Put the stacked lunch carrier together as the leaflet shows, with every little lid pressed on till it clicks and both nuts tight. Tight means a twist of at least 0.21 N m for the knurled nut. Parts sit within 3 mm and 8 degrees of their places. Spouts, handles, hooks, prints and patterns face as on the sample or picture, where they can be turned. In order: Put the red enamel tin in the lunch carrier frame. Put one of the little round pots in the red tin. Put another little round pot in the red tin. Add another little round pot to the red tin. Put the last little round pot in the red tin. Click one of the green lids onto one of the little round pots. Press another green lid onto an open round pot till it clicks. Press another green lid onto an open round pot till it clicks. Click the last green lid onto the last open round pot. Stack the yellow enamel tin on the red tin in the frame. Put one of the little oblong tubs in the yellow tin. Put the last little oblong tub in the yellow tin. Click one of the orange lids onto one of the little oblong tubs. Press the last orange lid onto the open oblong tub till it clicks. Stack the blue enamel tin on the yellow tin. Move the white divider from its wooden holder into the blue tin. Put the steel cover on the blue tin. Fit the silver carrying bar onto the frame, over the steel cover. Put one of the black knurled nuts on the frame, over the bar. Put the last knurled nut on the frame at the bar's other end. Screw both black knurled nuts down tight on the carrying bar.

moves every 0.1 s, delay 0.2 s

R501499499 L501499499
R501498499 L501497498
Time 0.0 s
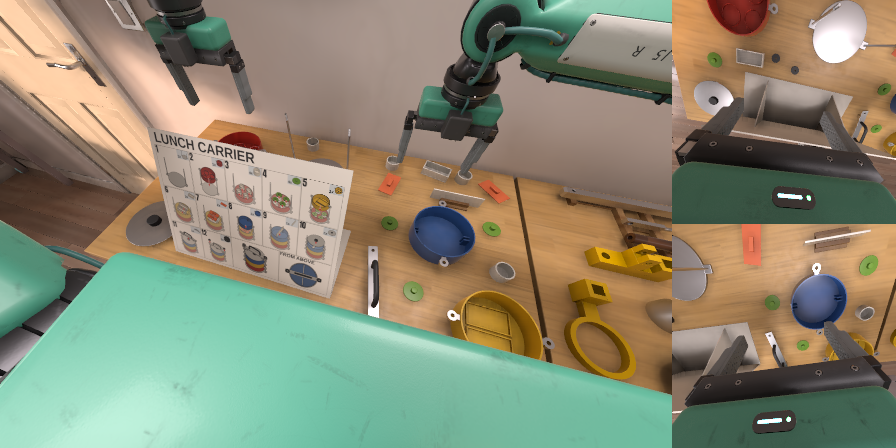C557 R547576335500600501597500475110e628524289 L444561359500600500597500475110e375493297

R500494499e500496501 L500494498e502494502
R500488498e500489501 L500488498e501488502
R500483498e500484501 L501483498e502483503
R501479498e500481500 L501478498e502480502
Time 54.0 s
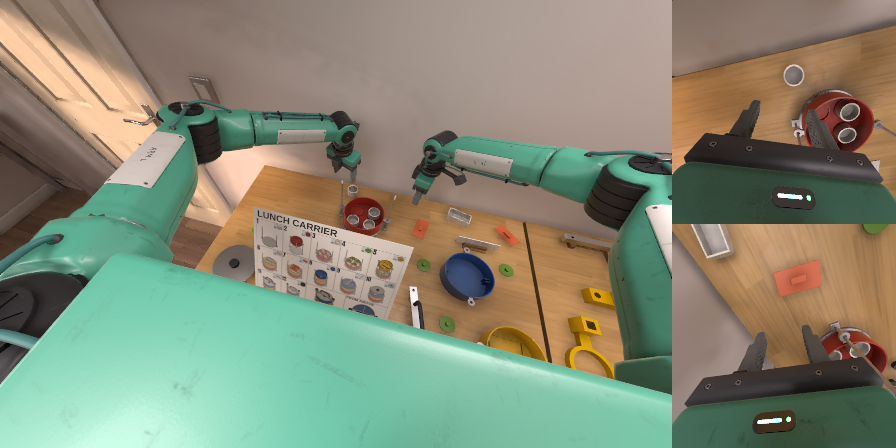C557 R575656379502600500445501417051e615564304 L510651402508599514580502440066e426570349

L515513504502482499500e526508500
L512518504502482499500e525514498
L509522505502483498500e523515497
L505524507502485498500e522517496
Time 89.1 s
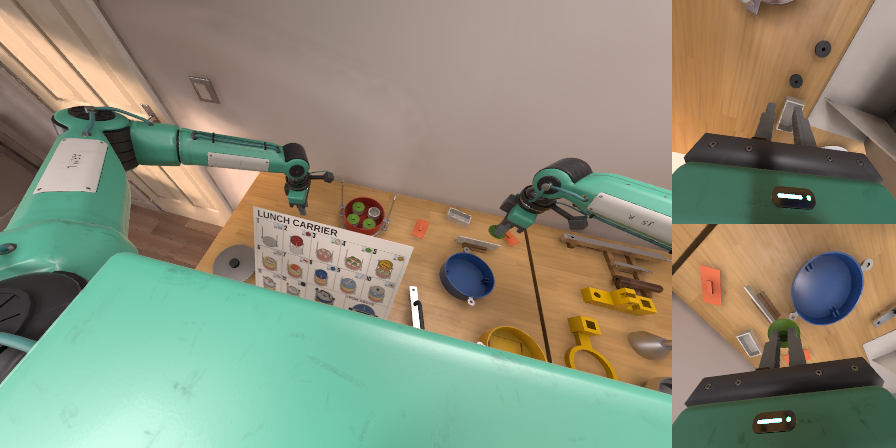C557 R617638336500600501435501424012e656560253 L473656366500600500488500401025e391566338

R460468519500502500500
R457473521500502500500
R454479522500502500500
R453485523500502500500
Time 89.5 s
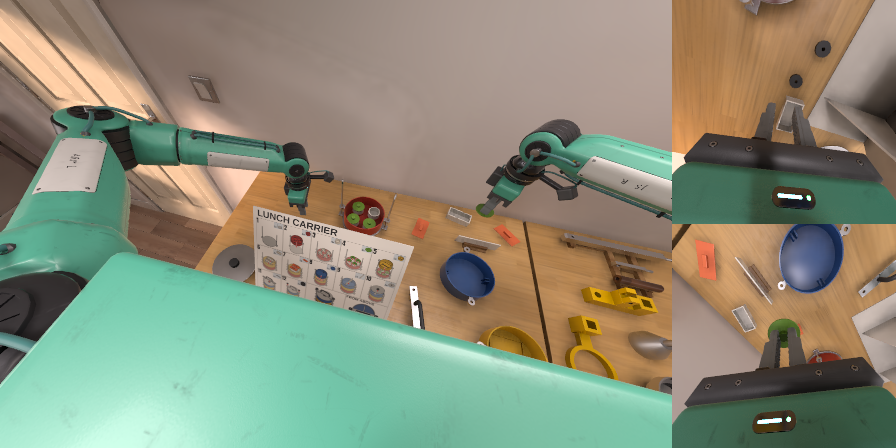C557 R601623344500600501433501426012e652554264 L473656366500600500488500401025e391566338

R452493523500502500500
R451497523500502500500
R450499523500502501500e466499540
R451499523501502501500
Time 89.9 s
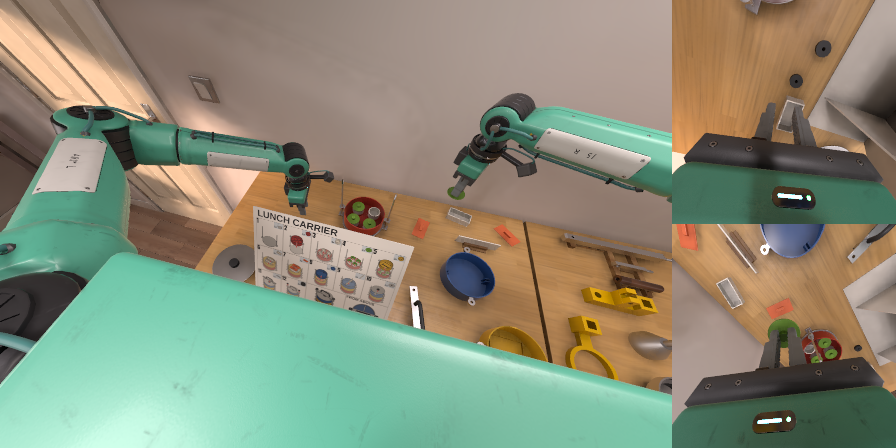C557 R581618354501600500431501428012e641552280 L473656366500600500488500401025e391566338

R451499523501502500500
R452500523501502500500
R452504523501502500500
R454511522501503500500
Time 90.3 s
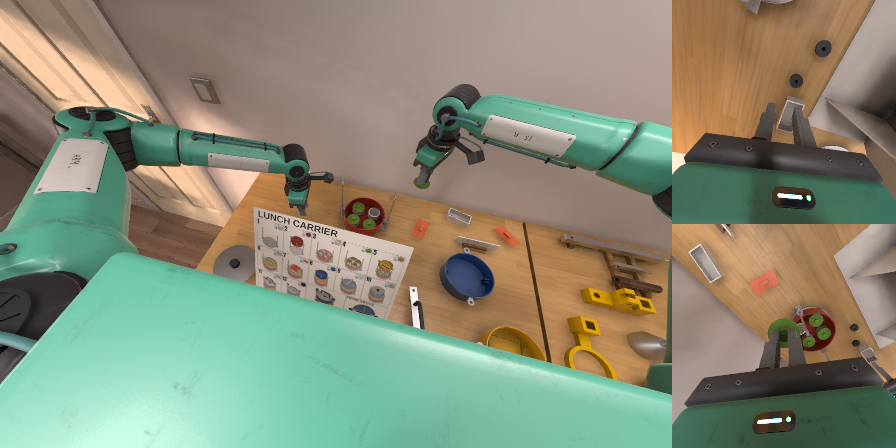C557 R560619365500600500428500430012e627553297 L473657366500600500488500401025e391566338

R461524519500503500500
R469536515500503500500
R481545508501502500500
R491550503501502500500
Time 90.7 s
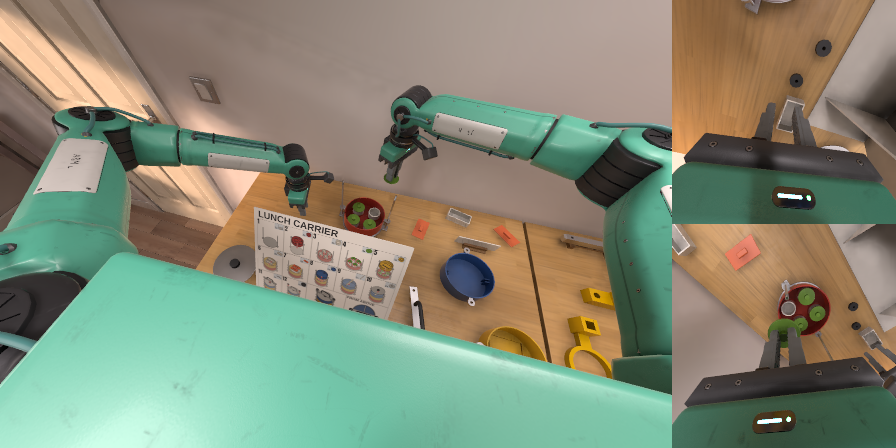C557 R541627374501600500425500433012e609557309 L473657366500600500488500401025e391566338

R498551500501502501500
R500551499501502501500
R502544498501502500500
R501534498
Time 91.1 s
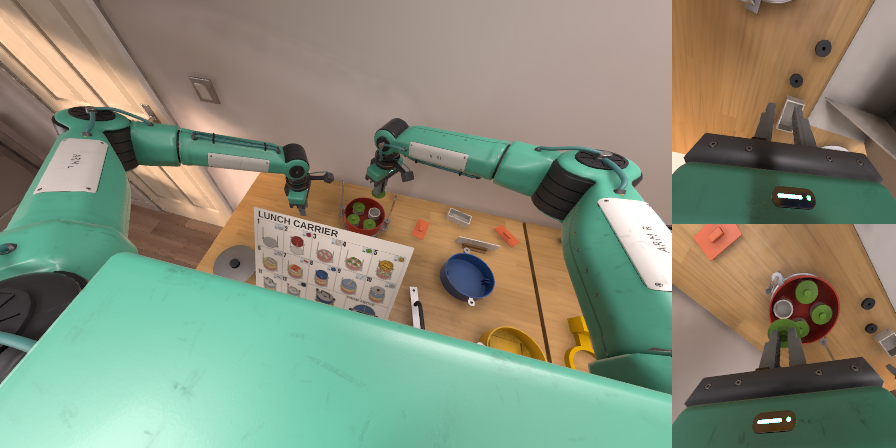C557 R537649377500600500423500436012e600568312 L473657366500600500488500401025e391566338

R501524498500501500500
R501516499
R501507499
hold
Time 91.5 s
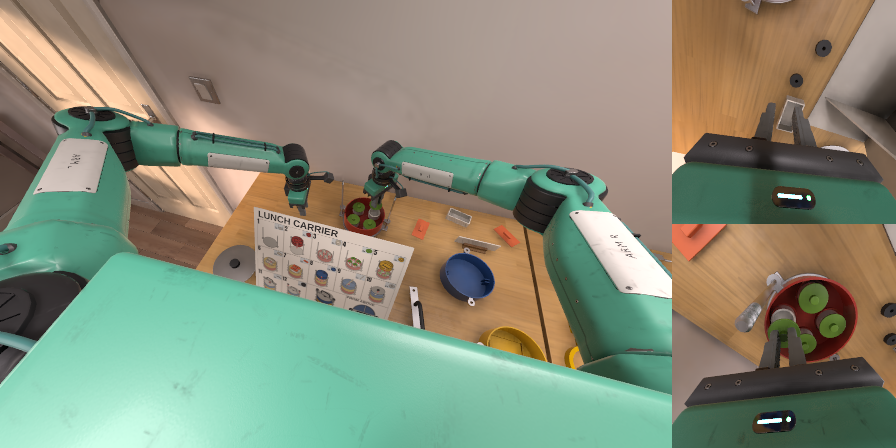C557 R537663376500600500422500437012e597577311 L473657366500600500488500401025e391566338

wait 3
R502499498
hold
hold
R501498498
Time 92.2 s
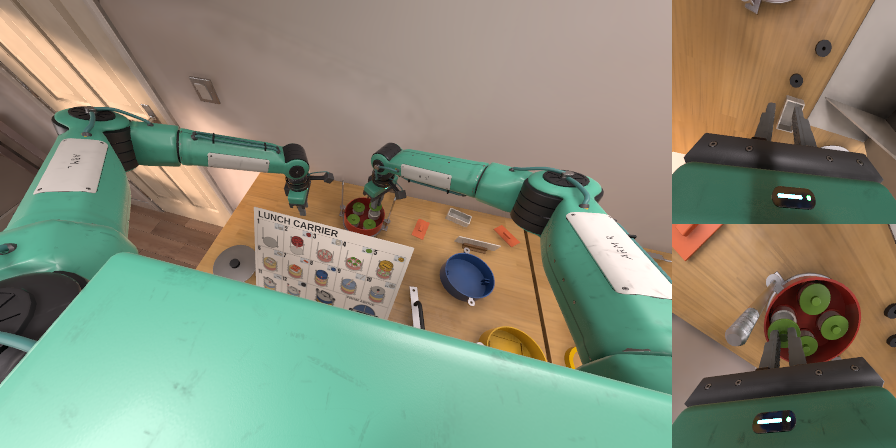C557 R537664377500600500422500437012e597579311 L473657366500600500488500401025e391566338

hold
hold
R501506498
R501512498
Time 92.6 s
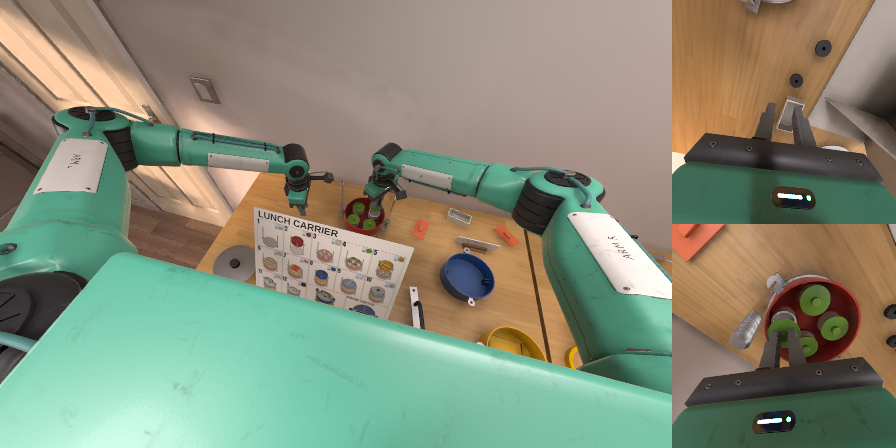C557 R537664376500600500422500437012e597578311 L473657366500600500488500401025e391566338

R501515498
R500515499
R500513499
R501510498
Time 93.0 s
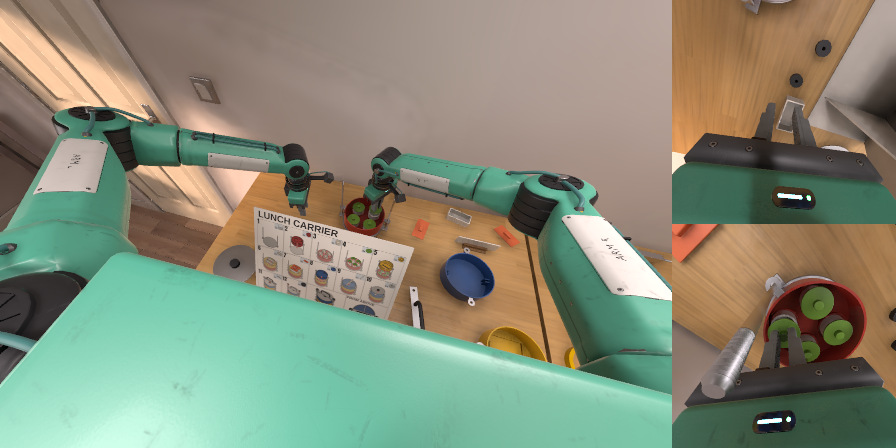C557 R537668376500600500422500437012e596581310 L473657366500600500488500401025e391566338

R501509498
R501508499
R501511499
R501514499
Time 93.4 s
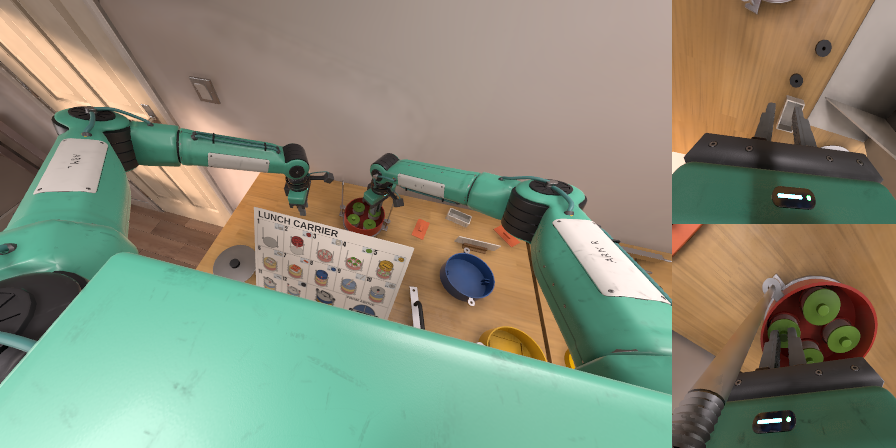C557 R537673376500600500422501437012e594584310 L473657366500600500488500401025e391566338

R501515499
R501513498
R501510498
R501506498
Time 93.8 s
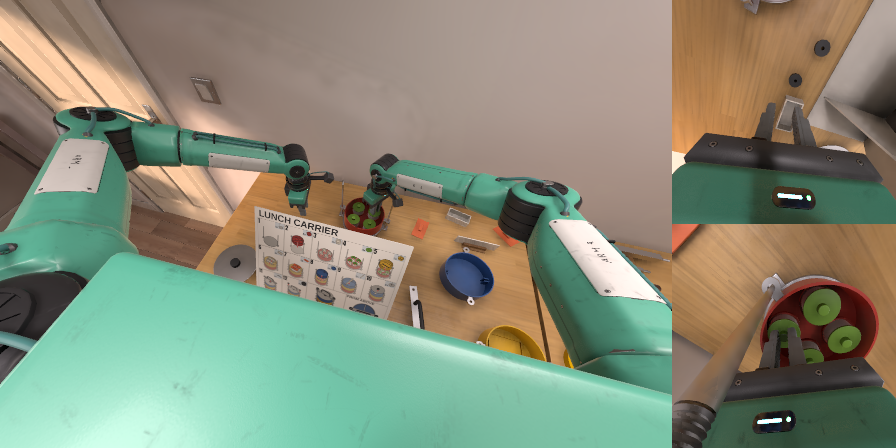C557 R537673378500600501422501437012e594584312 L473657367500600500488500401025e392566339

R501503498
R501500498
hold
R501500498
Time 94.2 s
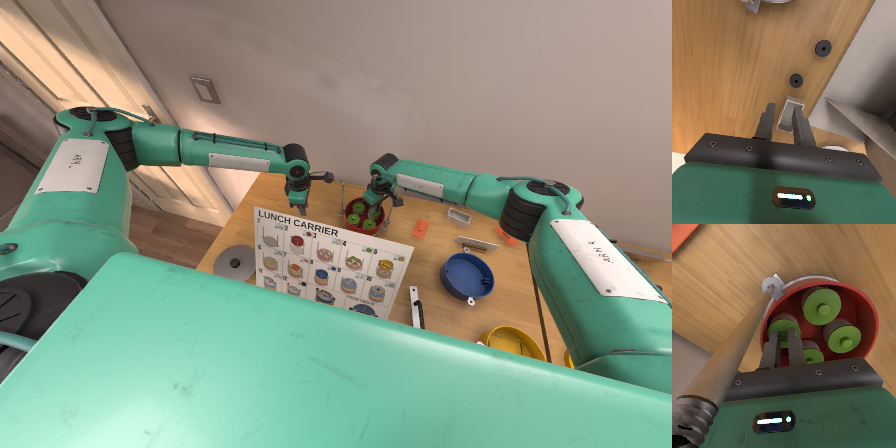C557 R537673377500600500422500437012e594584311 L473657367500600500488500401025e392566338

hold
hold
R501500498500500500513
hold
hold
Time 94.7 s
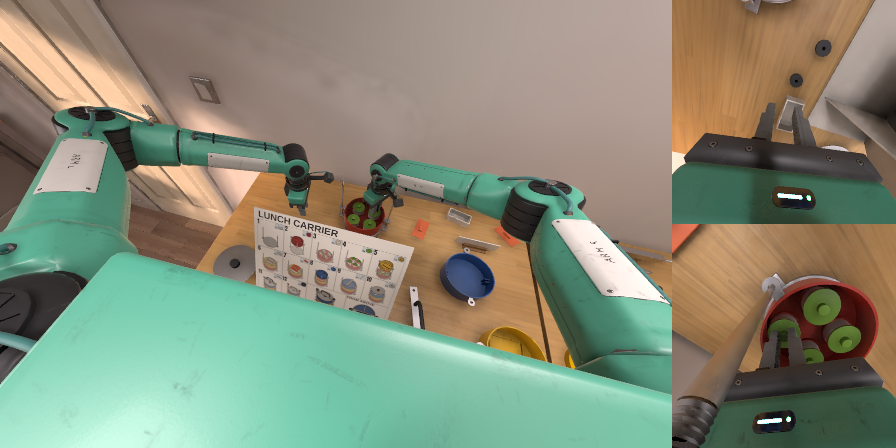C557 R537673376500600501422501437012e594584310 L473657366500600500488500401025e391566338

hold
R501499498
R501492498
R501483499
R501471499500503500500
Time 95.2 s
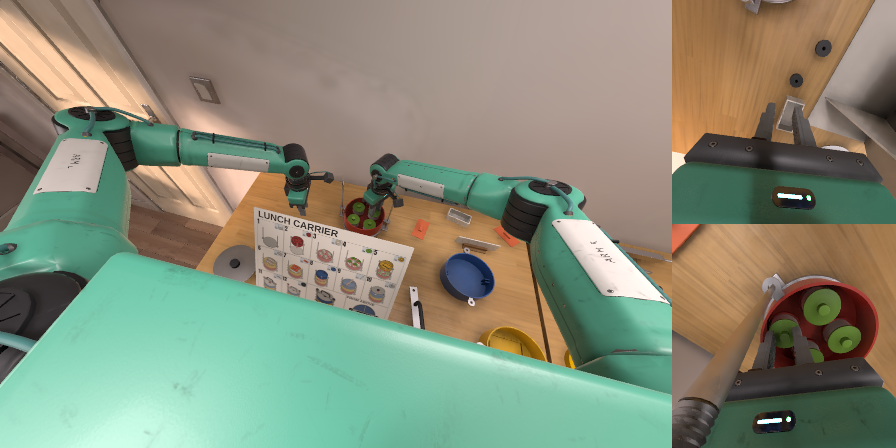C557 R537673376500600501422501437025e594584310 L473657366500600500488500401025e391566338

R500462498500507500500e507478504
R501453499500512500500
R501448499500515500500
R501445498500517500500
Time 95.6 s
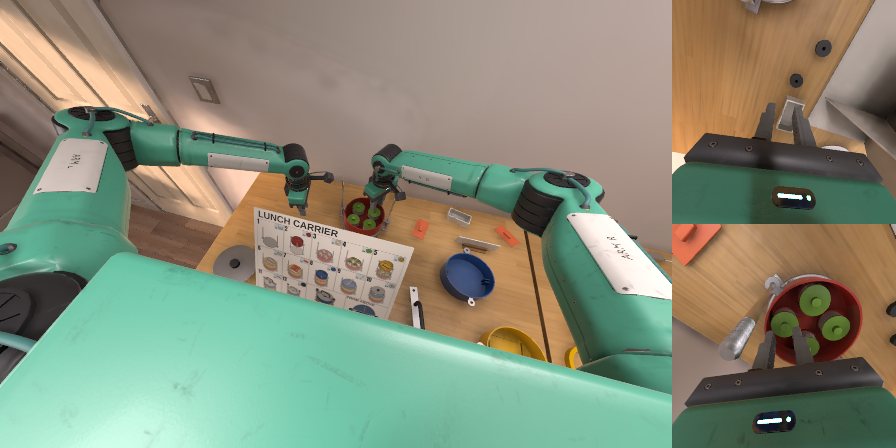C557 R537662376500600501419501441025e598577311 L473657366500600500488500401025e391566338

R502447496500518500507
R506453493500518500500
R509461488499518501500
R515471481499518500500
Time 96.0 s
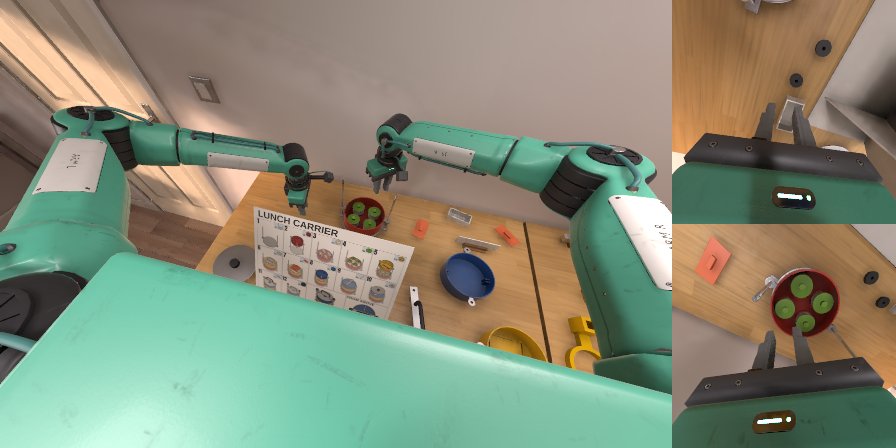C557 R538639376501600501407501463025e603565311 L473656366500600500488500401025e391566338

R519481475500518500500
R524494468500518500500
R528504463500518500500
R530512459500518500500
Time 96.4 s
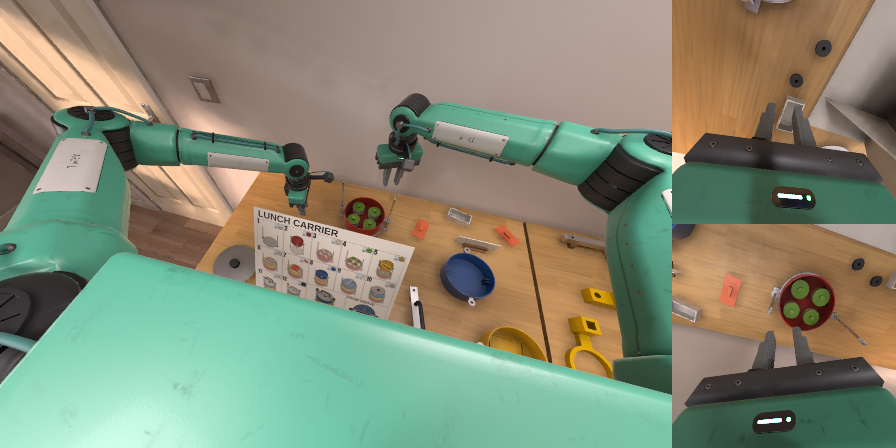C557 R543627369500600501401500489032e612558307 L473656366500600500488500401025e391566338

R531515458500517500500
R531517458499516500500
R530517459499515500500e530505470
R530518459499516500500
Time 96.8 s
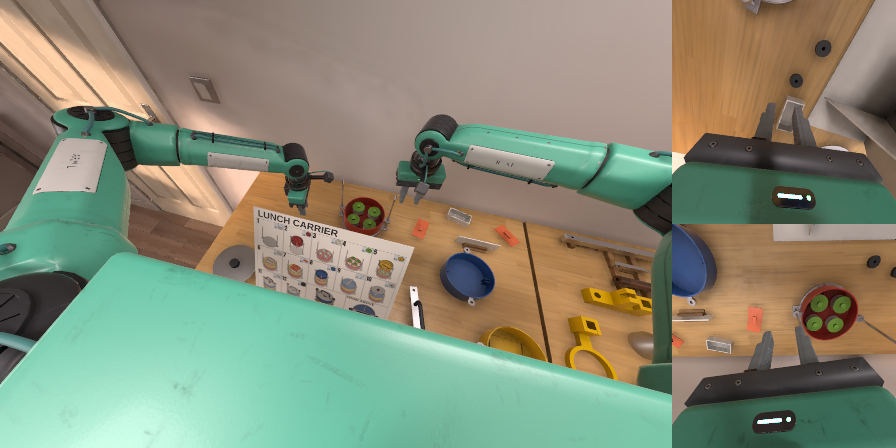C557 R555631352500600501401500516032e628559295 L473656366500600500488500401025e391566338

R530517459500516500500
R530517458500516500500
R531517458500516500500
R530517459500516500500
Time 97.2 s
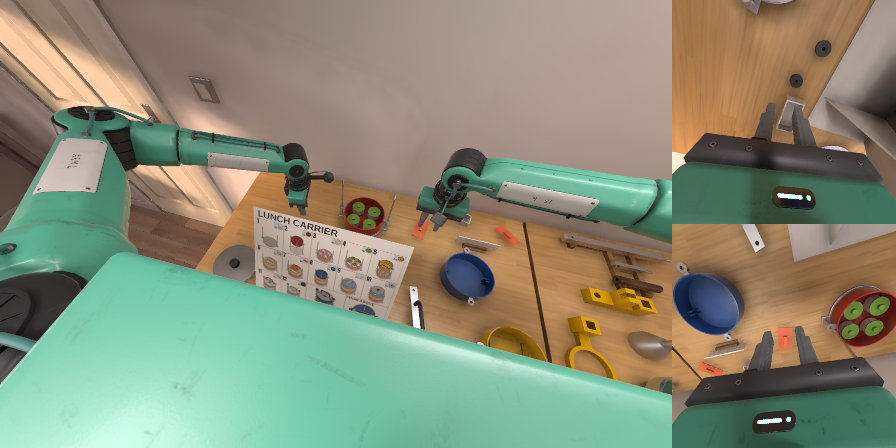C557 R568639335500600501408500539032e641562281 L473656366500600500488500401025e391566338

R530518459499516500500
R530517459499516500500e519501458
R530517459500516500500
R530516459500516500500
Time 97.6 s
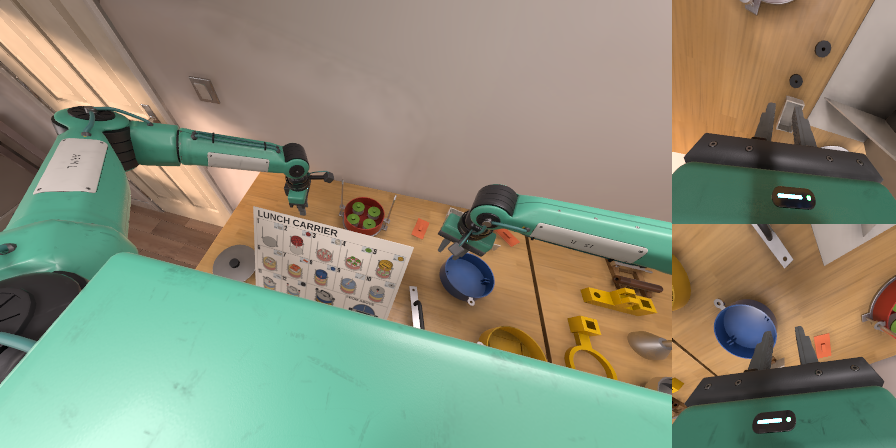C557 R581646318500600501420500560032e652565262 L473656366500600500488500401025e391566338

R529517459500516500500
R530517459500516500500
R530517459500516500500
R529516460500516500500
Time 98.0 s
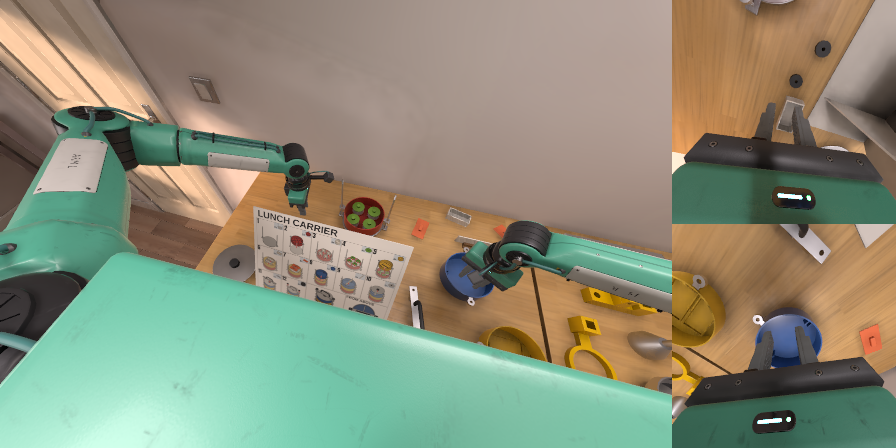C557 R594654301500600501437499577032e658566241 L473656366500600500488500401025e391566338

R527515462499515499500
R523513467499513499500
R519511473500510500500
R513508481500507500500
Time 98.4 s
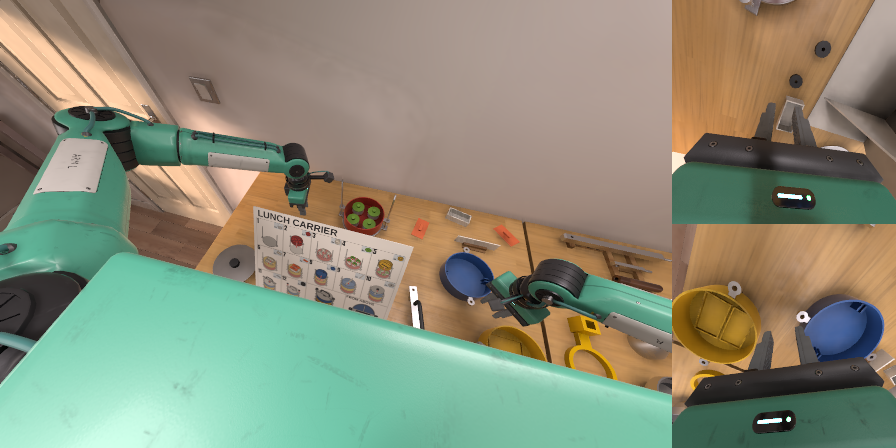C557 R607661284500600501456499590032e661564220 L473656367500600500488500401025e391566339

R508504488500505500500
R504501494
hold
hold
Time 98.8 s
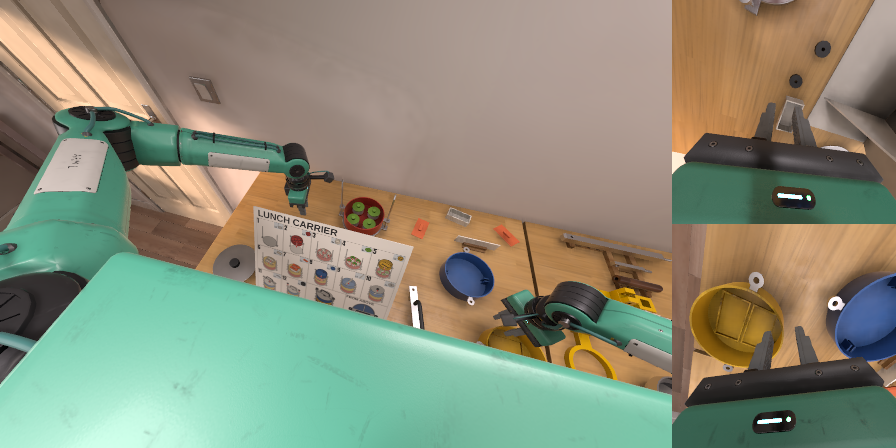C557 R614665275500600501468499595032e660562211 L473656367500600500488500401025e391566339

hold
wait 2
R497500500
hold
hold
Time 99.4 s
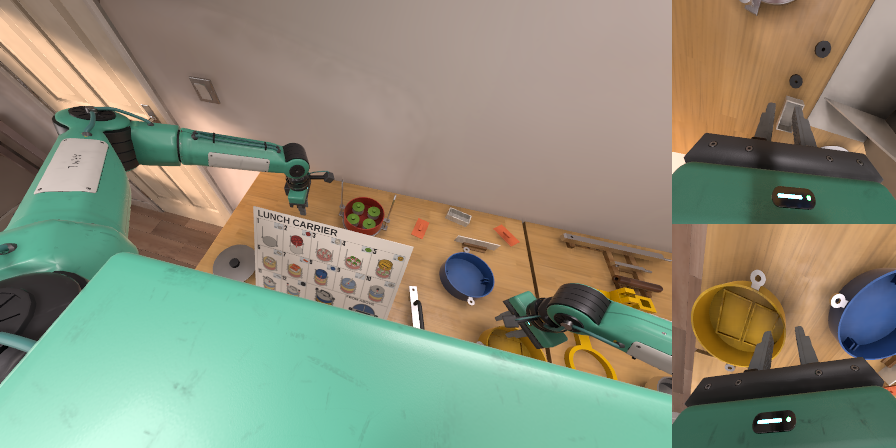C557 R614665275500600501468499595032e660561210 L473656367500600500488500401025e391566339

hold
R499505499 L494504499500501500500
R499511498 L488510499500503500500
R499516498 L480519500500505500500
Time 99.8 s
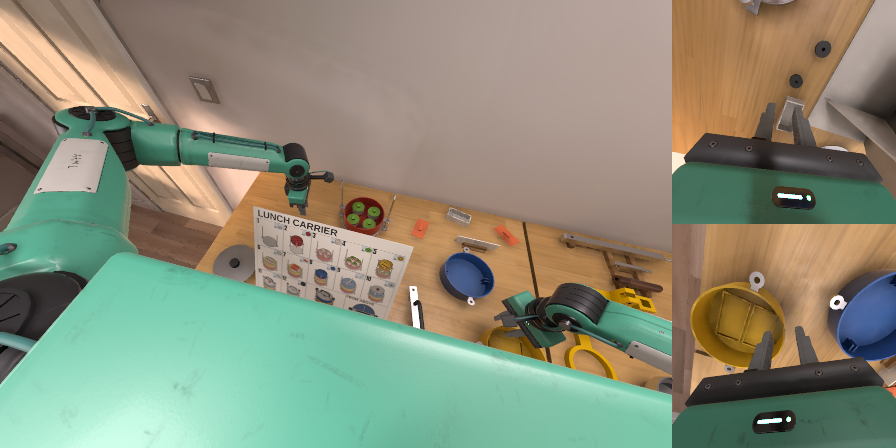C557 R613666275500600501468499595032e660562210 L473657367500600500488500401025e391566339

R498517499 L475524500500506500500
R499517500e500506515 L475524500501506500500
R499516499 L478522499501506500500
R500513500 L484515499500504500500
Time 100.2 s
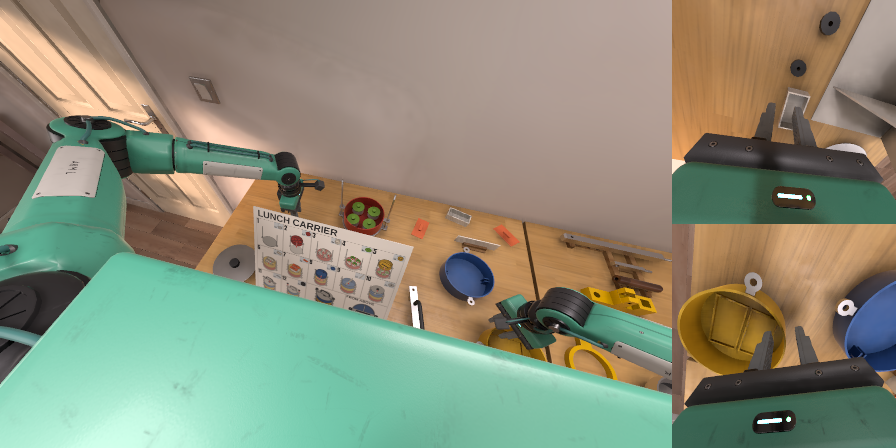C557 R613673275500600500468500595032e660564214 L464665367500600500481500402025e387569336

R499510499 L489510499500503500500
R500505499 L495504499
Le502498502
hold
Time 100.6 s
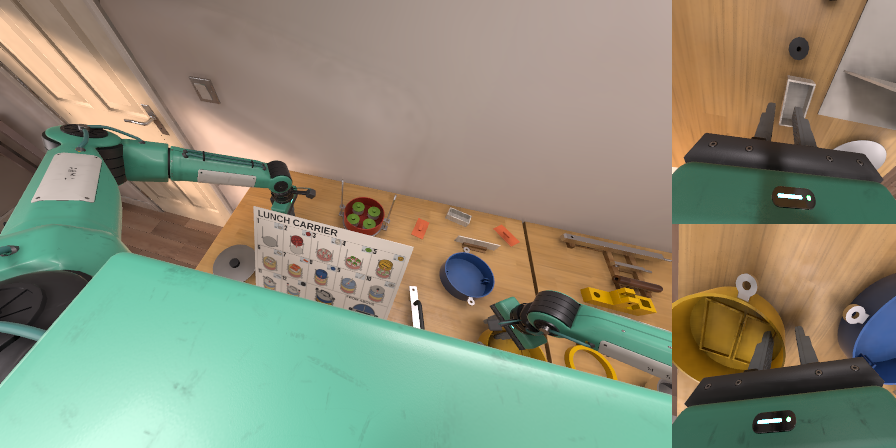C557 R613679275500600501468499595032e660566218 L458672367500600500475500403025e384571333

hold
hold
R499499499500500499468
hold
R499499499500500500500
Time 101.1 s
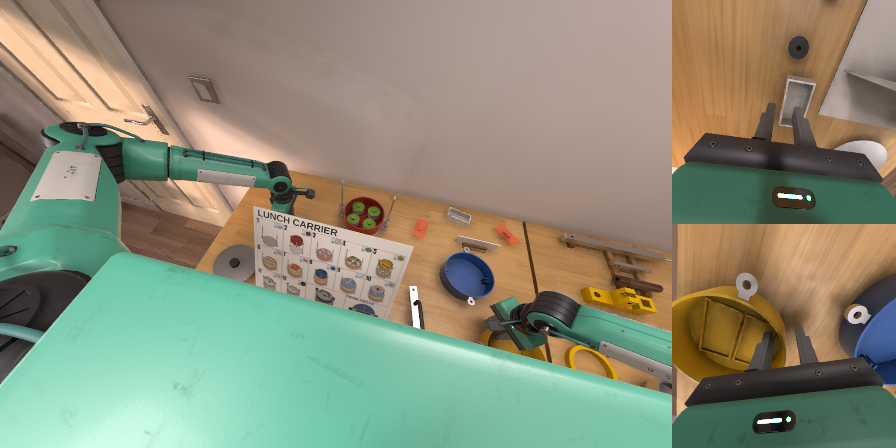C557 R613678275500600501468499595032e660566218 L458671367500600501475500403025e384570334

hold
hold
hold
R499495499
R499488499
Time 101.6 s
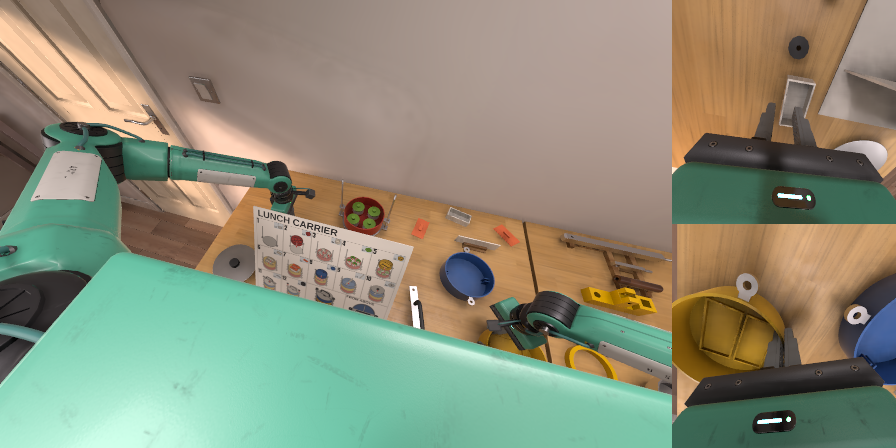C557 R613678275501600501468500595003e660566218 L458671367500600501475500403025e384570334

R497480502
R493473508
R487468515
R481464523499501500500
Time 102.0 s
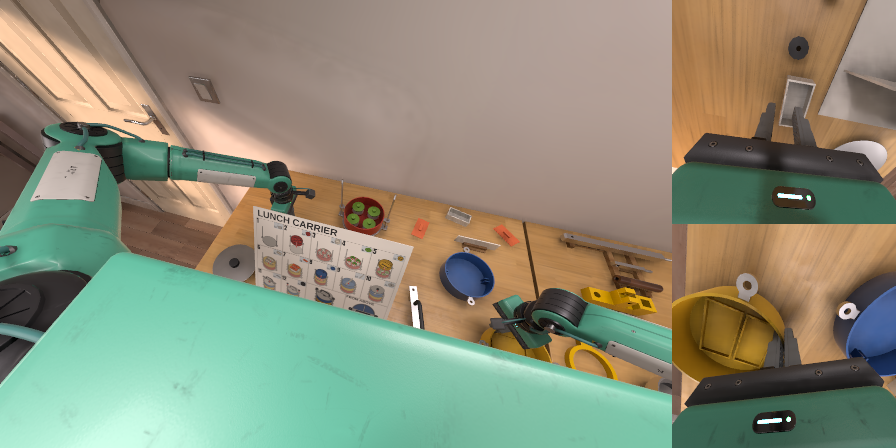C557 R612673276500600501468499595003e660565216 L458671367500600501475500403025e384570334

R477462528e500499527
R475460530e500496532
R476460530
R476460529500501500500 L499499499
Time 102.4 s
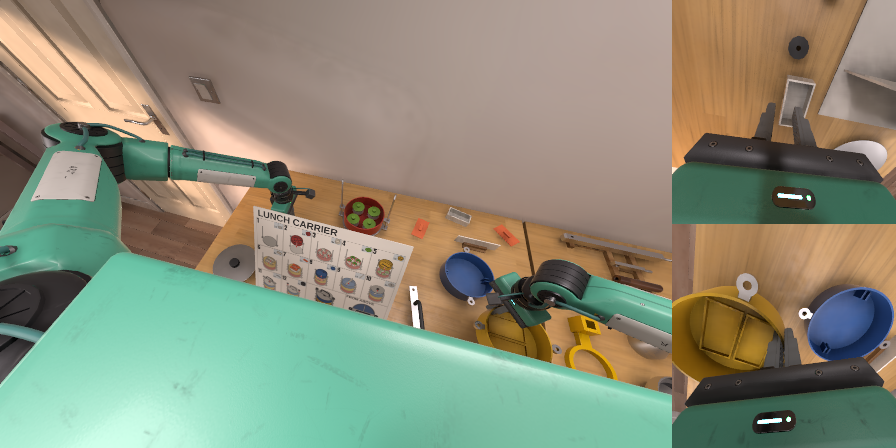C557 R605658286500600500469500595003e661564221 L458672367500600501475500403025e384570334

R476461528
R476460528
R476460529500501499500
R476460529e491487542
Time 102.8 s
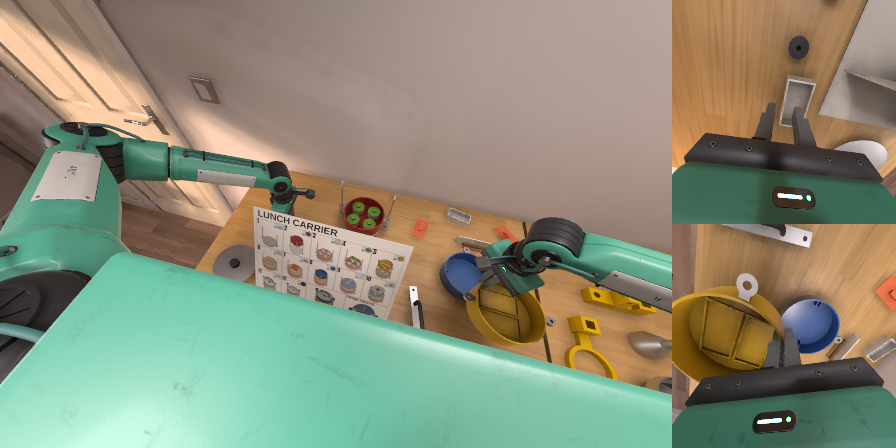C557 R594641299500600500470500595003e660562235 L458672367500600501475500403025e384570333

R475461530
R475464531500500500500
R473468533500501500500
R471472535
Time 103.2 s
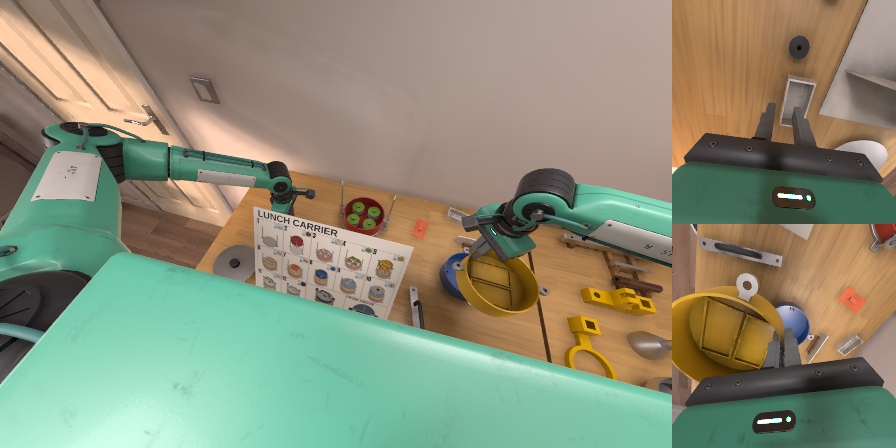C557 R584624312501600500471500596003e656557252 L458672367500600501475500403025e384570333

R469478538
R468484539500501500500e473492546
R467489540e468493546
R466494541e465497545
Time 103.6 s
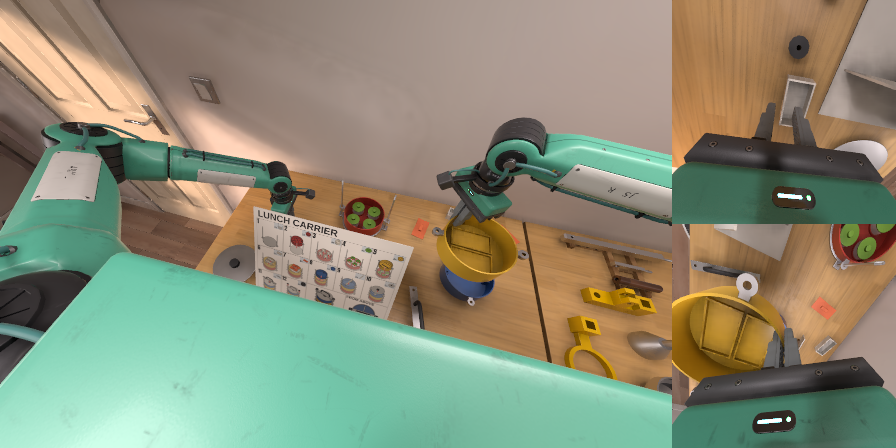C557 R571614328501600500472500596003e648554271 L458672367500600501475500403025e384570333

R466497541e464502542
R467497541501501500500e462499539
R467500540
R467499541500501500500
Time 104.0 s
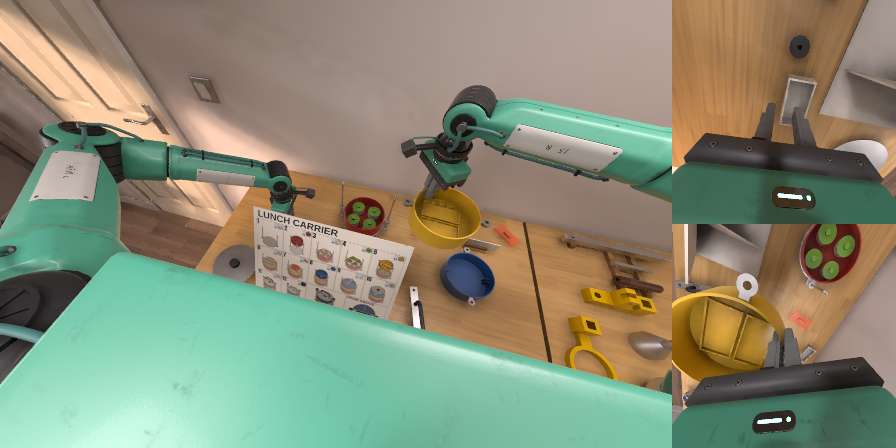C557 R557611346500600500473500596003e634552289 L458672367500600501475501403025e384570333

R467499541
R467499541
R468499541501501500500
R468498541
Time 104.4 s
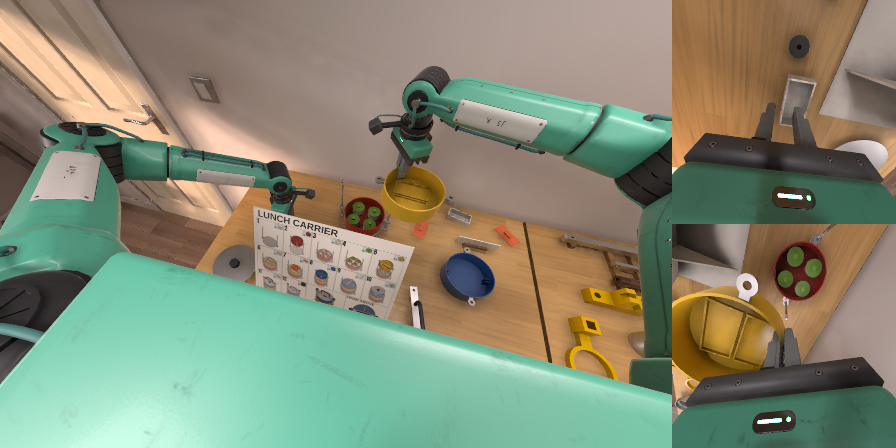C557 R542611365501600500474500597003e617552304 L458672366500600501475500403025e384570333

R468502540
R470510539500501500500
R477524531
R487538518
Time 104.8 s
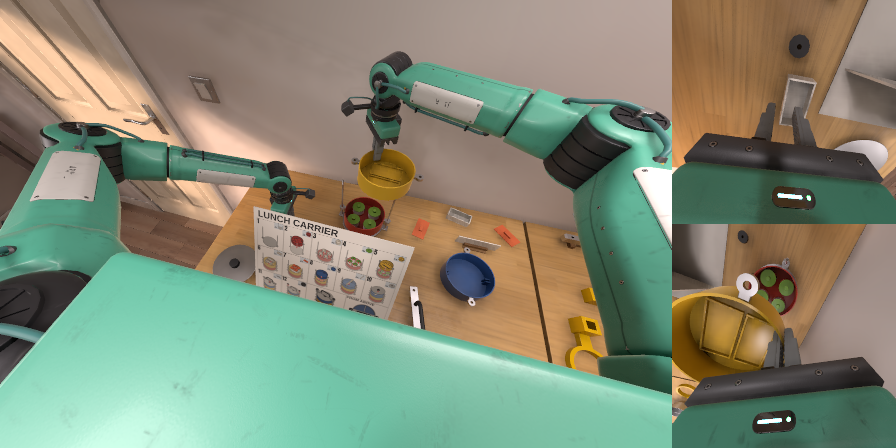C557 R528612383500600500475500597003e596553314 L458672366500600501475500403025e384570333

R496543507501501500500
R502539500
R503529498
R502520497
